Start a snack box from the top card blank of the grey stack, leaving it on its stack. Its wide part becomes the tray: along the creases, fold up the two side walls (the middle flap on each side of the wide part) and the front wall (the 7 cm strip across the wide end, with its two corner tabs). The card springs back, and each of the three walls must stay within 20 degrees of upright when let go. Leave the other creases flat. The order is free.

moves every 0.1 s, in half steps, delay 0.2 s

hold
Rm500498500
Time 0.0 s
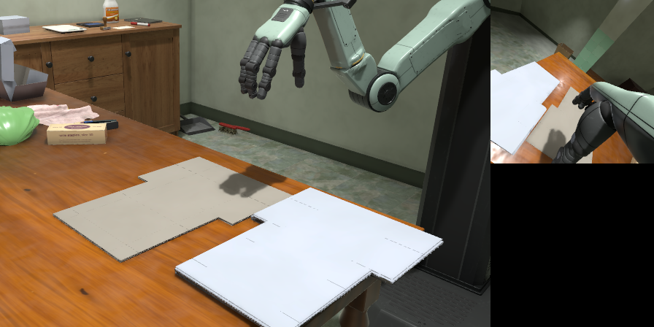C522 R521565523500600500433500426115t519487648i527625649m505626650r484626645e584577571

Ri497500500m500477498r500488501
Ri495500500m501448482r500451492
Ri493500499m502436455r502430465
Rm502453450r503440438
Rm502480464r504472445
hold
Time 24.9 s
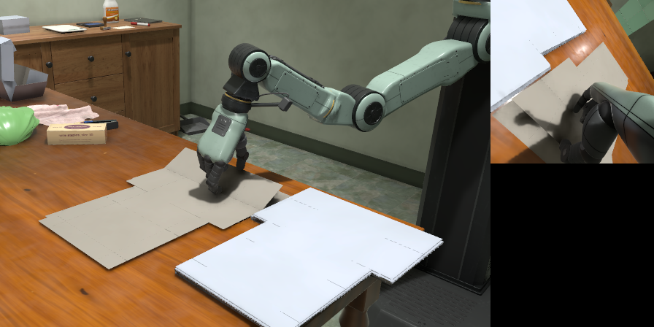C522 R496619522507592540440536428041t519515641i520598643m508552589r487548580e575593563

R512504519481496514500t500499500i499500500
R511502515485496513500i500498500
R510502512487496514500
R508506512487494514500
R504508509485494515500i500499500
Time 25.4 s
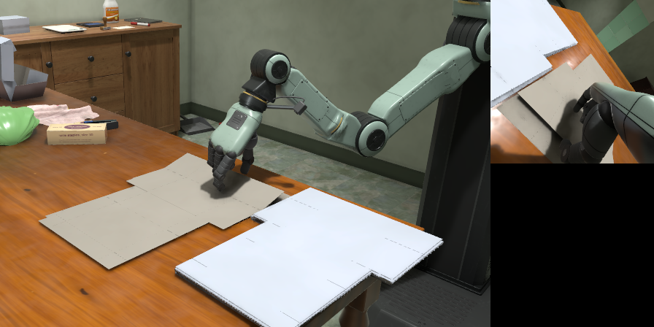C522 R499620526491597522440513421042t519515641i519599643m508552589r487548580e582610572

R501508506483494515500
R501506504490494508500
hold
R500500498500500500500
hold
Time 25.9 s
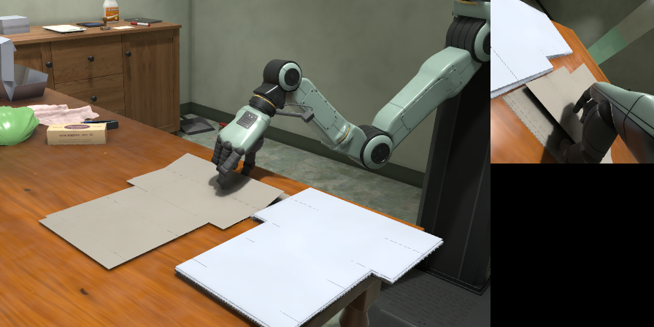C522 R499622527479597510444496418041t519515641i520598643m508552589r487548580e587618577

R498500500
R489504496502500498500
R484506490505500495500
R486504489507498495500
R491502492507498497500
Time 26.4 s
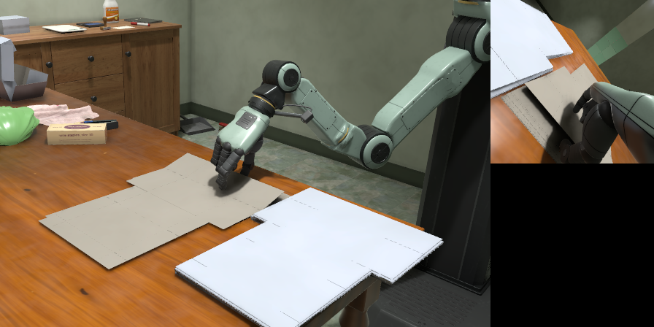C522 R497622526480597511443498418041t519515641i519598643m508552589r487548580e585615576

R492500490509496498500t501500500
R491498486515492497500
R493496484524490495500i500502500
R495494485530486492500
R496494481532482494500i500503500
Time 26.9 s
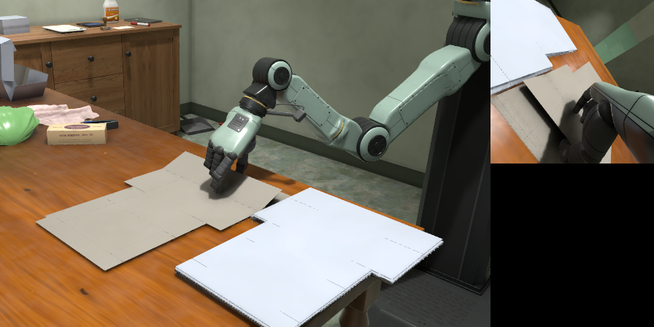C522 R495622524483597519447507416040t519515641i520596643m508552589r487548580e582610572

R496494481531482496500i500504501
R496494481531480496500
R494496480531478498500i500504501
R491496476530476502500i500505501
R489498475528474504500t499500501
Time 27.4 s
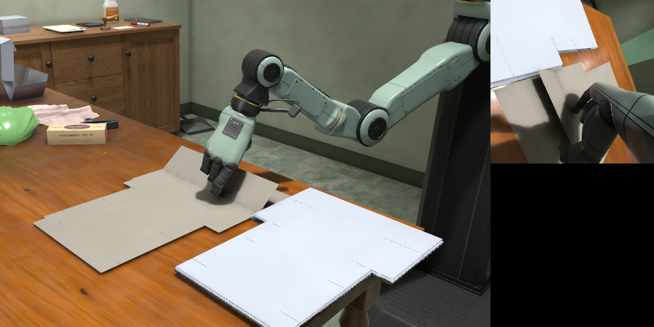C522 R493619520482587546463537415040t520515641i519596643m508552589r487548580e577592560

R487500475524474503500i500505501
R487500475518478504500i500506500
R493502484509486504500t500501500
Ri500506500
R500502500
